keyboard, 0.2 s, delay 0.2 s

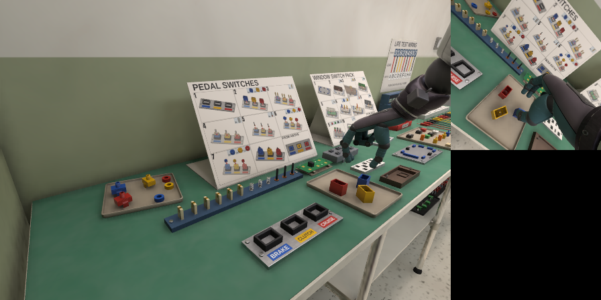R 336 238 544, 0 100 -1, -71 0 71, 38, tips 15 20 124, 24 73 126, 6 72 125, -10 40 66, -21 39 60. Base. Camera 330, 0 36 93, 100 0 0

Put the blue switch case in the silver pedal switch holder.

> d2 f4 w1 x7 thumb 0 -3 1 index 0 2 0 middle 0 2 0 ring 0 0 1 little 1 -1 1
